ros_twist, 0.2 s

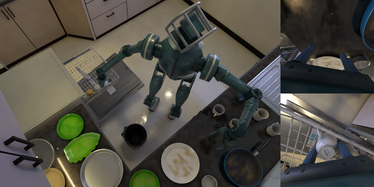R 227 -590 610, 1 -2 -100, 98 21 1, 62. L 438 424 944, 21 -25 -94, 78 63 1, 88. Base. Camera 851 72 2158, -39 -18 -90, -41 91 0

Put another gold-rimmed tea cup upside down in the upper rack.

right_twist: {linear: {x: 0.000, y: 0.000, z: 0.000}, angular: {x: 0.00, y: 0.00, z: 0.00}}
right_gripper: {position: 0.077}
left_twist: {linear: {x: 0.000, y: 0.000, z: 0.000}, angular: {x: 0.00, y: 0.00, z: 0.00}}
left_gripper: {position: 0.088}
cmd_vel: {linear: {x: 0.000, y: 0.000}, angular: {z: 0.00}}
